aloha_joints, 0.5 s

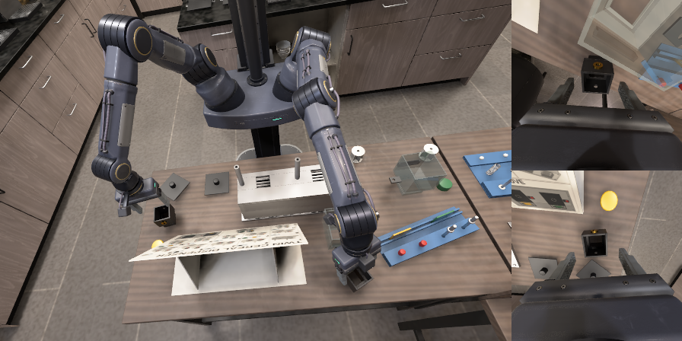R joints -2 43 -34 84 5 50 144, 511 -383 132, 0 0 -100, 17 -99 0, 81. L joints -12 85 -55 27 29 60 21, 756 212 91, 28 13 -95, -42 91 1, 83. Torso joints 572. Base. Camera 896 22 832, -56 -7 -83, 6 99 -13
[-0.206, 1.476, -0.963, 0.474, 0.507, 1.048, 0.368, 0.76, -0.031, 0.755, -0.591, 1.461, 0.095, 0.876, 2.519, 0.74, 0.572, 0.000, 0.000, 0.000]

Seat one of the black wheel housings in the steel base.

[-0.136, 1.548, -0.957, 0.350, 0.502, 1.055, 0.402, 0.39, -0.032, 0.754, -0.591, 1.462, 0.095, 0.876, 2.519, 0.74, 0.572, 0.000, 0.000, 0.000]
